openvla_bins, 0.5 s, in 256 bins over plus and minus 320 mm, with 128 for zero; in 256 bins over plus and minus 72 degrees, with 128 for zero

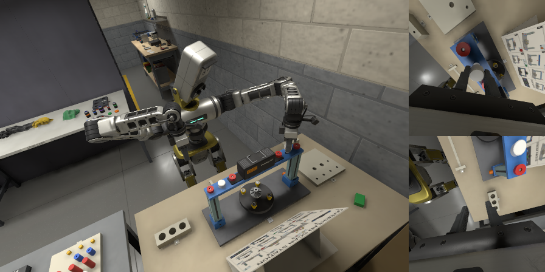R -82 78 800, 15 77 61, 35 54 -77, 39. L 375 46 845, 16 77 62, -34 63 -70, 30. Base. Camera 1685, -16 -77 -61

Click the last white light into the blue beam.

128 128 128 128 128 128 91 129 131 131 128 128 128 43 128 128 128
